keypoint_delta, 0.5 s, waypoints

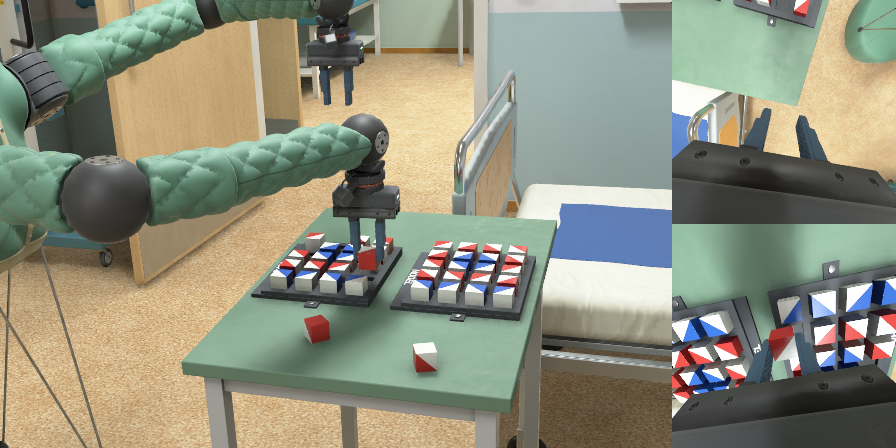R 25 618 1511, 0 100 0, -96 1 27, 31. L -19 423 1892, 0 100 -1, -95 0 31, 36. Camera 695, -2 35 94, 100 5 0

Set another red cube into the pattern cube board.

R489529517489499502509499500 L500501499
